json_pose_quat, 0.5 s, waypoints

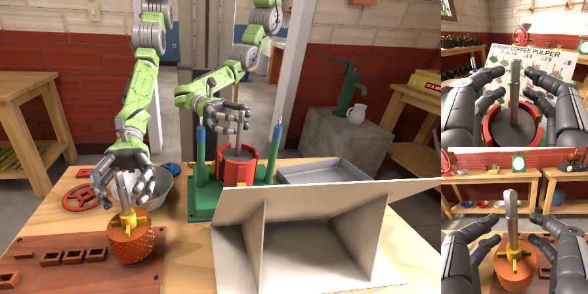R 703 -221 181, 97 8 -21, 8 -100 -2, 43, tips 19 -30 147, 18 29 146, -18 29 146, -18 -30 147. L 520 42 250, 83 55 0, 55 -83 0, 27, tips 18 21 147, 18 -22 146, -18 -21 146, -18 22 146. Base. Camera 1051 -90 490, -85 14 -50, 13 99 5
{"right": {"position": [0.703, -0.221, 0.181], "rotation": [0.030, -0.778, -0.026, -0.627], "gripper": 0.043, "thumb": [0.019, -0.030, 0.147], "index": [0.018, 0.029, 0.146], "middle": [-0.018, 0.029, 0.146], "ring": [-0.018, -0.030, 0.147]}, "left": {"position": [0.520, 0.042, 0.250], "rotation": [0.204, -0.677, -0.204, -0.678], "gripper": 0.027, "thumb": [0.018, 0.021, 0.147], "index": [0.018, -0.022, 0.146], "middle": [-0.018, -0.021, 0.146], "ring": [-0.018, 0.022, 0.146]}, "base": [0.000, 0.000, 0.000]}

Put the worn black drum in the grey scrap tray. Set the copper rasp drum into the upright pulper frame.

{"right": {"position": [0.702, -0.221, 0.204], "rotation": [0.203, -0.677, -0.203, -0.678], "index": [0.018, 0.030, 0.146]}, "left": {"position": [0.521, 0.042, 0.250], "rotation": [0.203, -0.677, -0.203, -0.678], "gripper": 0.028, "thumb": [0.018, 0.022, 0.147], "middle": [-0.018, -0.022, 0.146]}}
